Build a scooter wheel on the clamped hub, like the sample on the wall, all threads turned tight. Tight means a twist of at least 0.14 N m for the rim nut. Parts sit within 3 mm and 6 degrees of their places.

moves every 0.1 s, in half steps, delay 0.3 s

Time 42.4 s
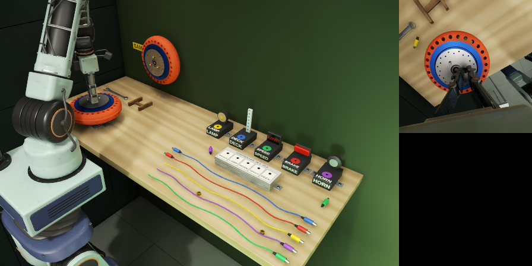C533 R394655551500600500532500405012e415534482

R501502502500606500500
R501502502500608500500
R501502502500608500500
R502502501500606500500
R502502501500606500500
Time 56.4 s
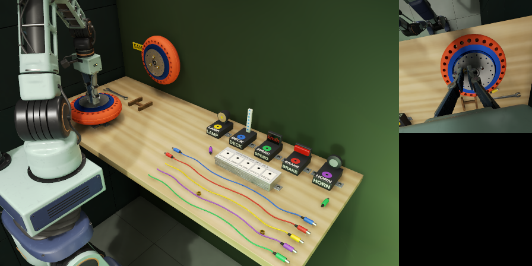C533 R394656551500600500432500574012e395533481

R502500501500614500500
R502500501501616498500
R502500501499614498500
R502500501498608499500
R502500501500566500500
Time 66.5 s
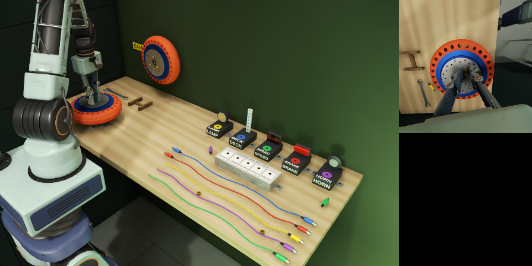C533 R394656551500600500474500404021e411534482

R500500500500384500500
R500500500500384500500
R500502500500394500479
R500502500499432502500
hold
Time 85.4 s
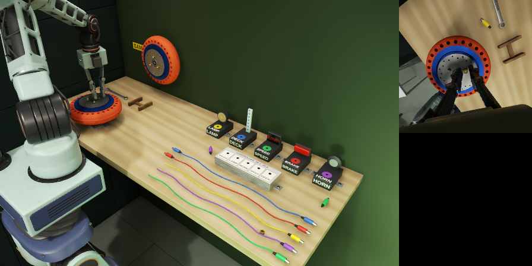C533 R396655563500600500568500573021e376543488

R500498500500384500500
R500500500500384500500
R500500500502384501500
R500500500500384500500
R500500500500384500500
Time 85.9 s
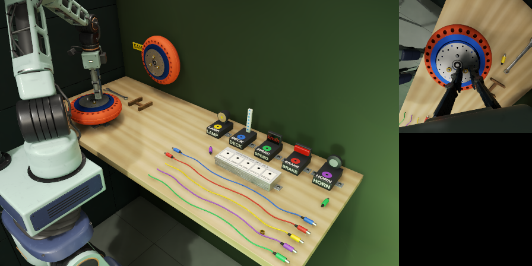C533 R397655563500600500467500594021e385540488

R500500500499386502500
R500500500500384500500
R500500500500384500500
R500500500500384500500e527498501
R500500500500386500500
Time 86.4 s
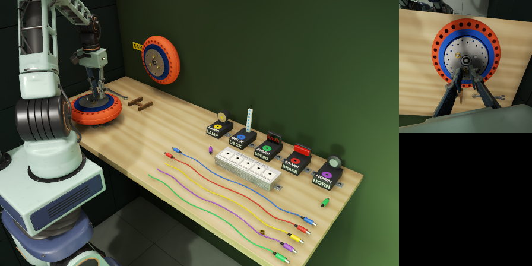C533 R397655563500600500401500514021e394539488

R498500499499384502500
R500500500499382502500
R502500501500386500500
R500500500500386500500
R500502500500384500500
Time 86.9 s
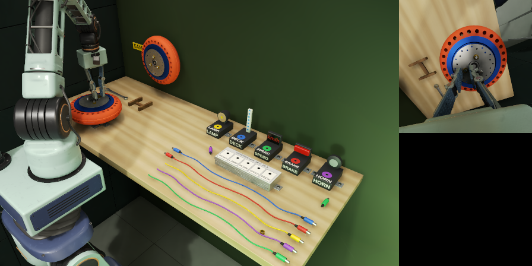C533 R396655563500600500442500418021e403538489

R500502500502384501500e527504501
R501500498502384501500
R500498500500384500500
R500500500500386500500
R500502500499410502479
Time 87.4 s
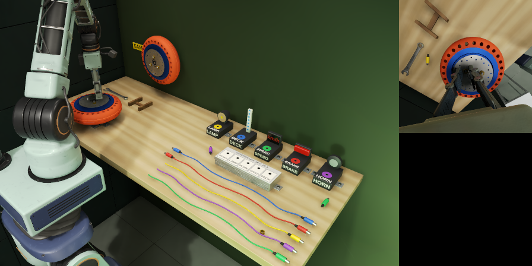C533 R396655563500600500545500411021e411539489

R501502498500454500500
R500500500500488500500
hold
hold
hold
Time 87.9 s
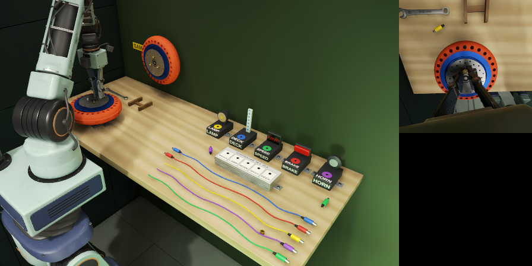C533 R396656563500600500589500455013e416541490

R500500500500526500500
R500500500500572500500
R500500500500606500500
R500500500500614500500
R500500500500616500500e461494497
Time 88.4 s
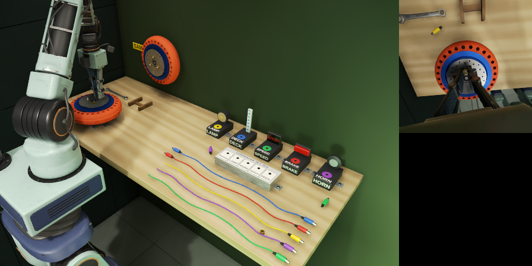C533 R397656563500600500568500426012e414540490

R500500500500614500500
R500500500500616500500
R499500502498616499500
R499500502498616499500
R499500502500616500500
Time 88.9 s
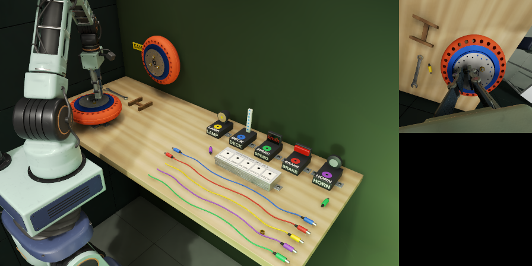C533 R397656562500600500476500403012e405539489

R499500502501616498500
R499500502501614498500
R499500502500616500500e463502500
R499500502500616500500
R501500502501616498500
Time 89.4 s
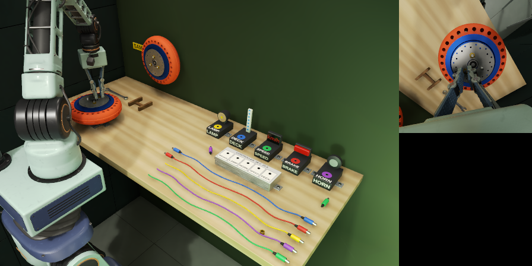C533 R396656562500600500403500476012e397539488

R501500502501616498500
R501500502500618500500
R501500502500618500500
R501500502499614498500
R501500502499614498500
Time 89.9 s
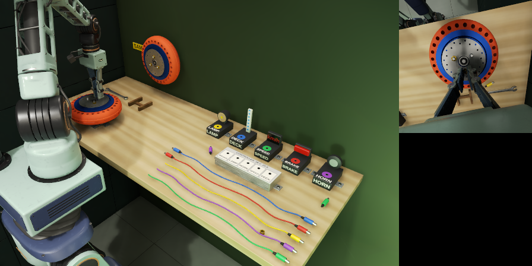C533 R396656562499600500434500575012e388540488

R501500502501616498500e460514501
R502500501500616500500
R502500501500616500500
R502500501499616498500
R502500501499590498500
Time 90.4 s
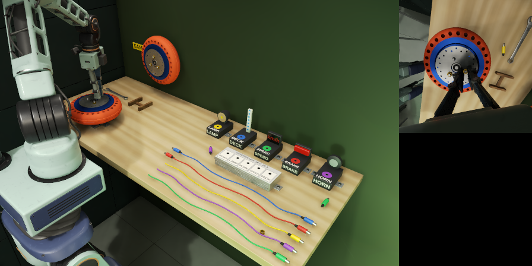C533 R396656563499600500536500593012e379542488

R502500501500542500500
R502500501500512500500
hold
hold
R502500501500498500510
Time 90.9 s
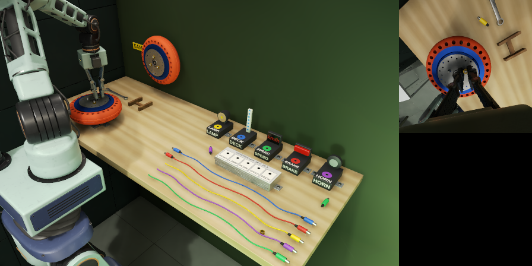C533 R396656563500600500584500554012e374545488

R502500501500498500509
hold
hold
R498500499500474500500
R498500499500428500500e515492500
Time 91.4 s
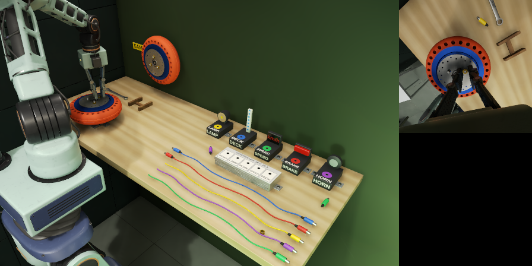C533 R397656563500600500584500554021e374545488

R501500498500396500500
R500500500500386500500
R500500500500386500500
R500498500500382500500
R500500500502384501500
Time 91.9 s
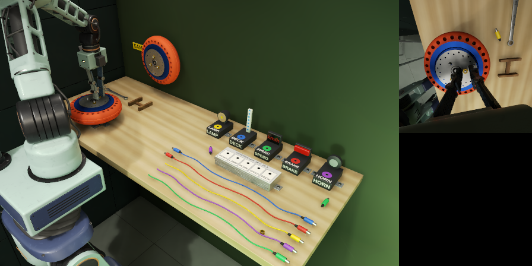C533 R396656563500600500532500595021e379542488

R500500500502382501500
R501500498500384500500
R500500500500384500500
R499500502500384500500e527498501
R500500500500386500500
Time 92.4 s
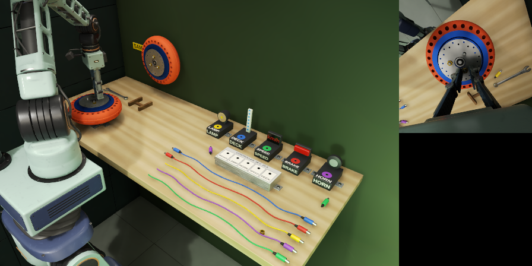C533 R396656562500600500423500563021e389539488

R501500498500384500500
R502500499500386500500
R500500500500384500500
R498500501500384500500
R500500500500384500500
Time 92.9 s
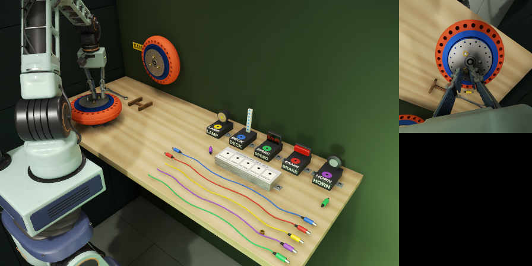C533 R397656563500600500404500471021e397538488

R501500498500384500500e526502503
R500500500500384500500
R500500500500384500500
R502500501500384500500
R500500500500386500500
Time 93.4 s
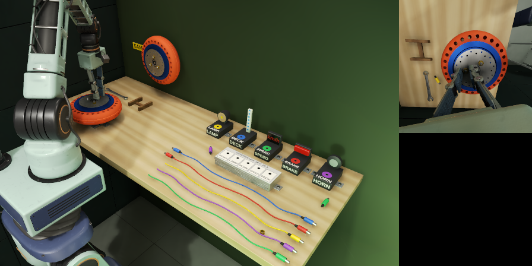C533 R396656563500600500482500402021e405539489

R498500499500386500500
R500500500500384500500
R502502501500408500479
R500502500499454502500
hold
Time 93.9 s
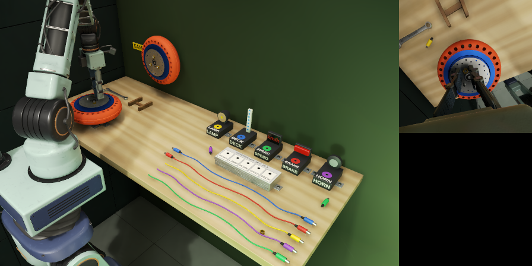C533 R396656563500600500578500438021e415540490

hold
hold
hold
R500500500500528500500
R500500500500574500500e471492498
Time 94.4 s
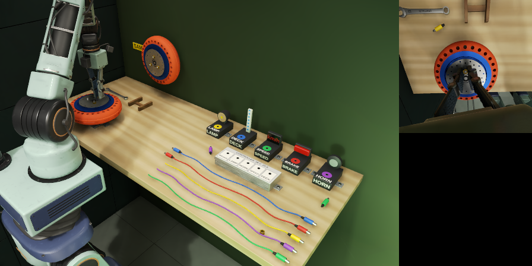C533 R396656563500600500589500455012e417541490

R500500500498604499500
R500500500498614499500
R500500500500616500500
R498500499501616498500
R498500499498616499500
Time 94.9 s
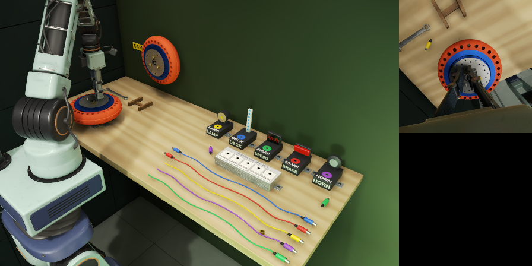C533 R397656563499600500541500409012e410539489

R499500502498616499500
R499500502498614499500
R499500502500616500500
R499500502501616498500e461500497
R499500502500616500500
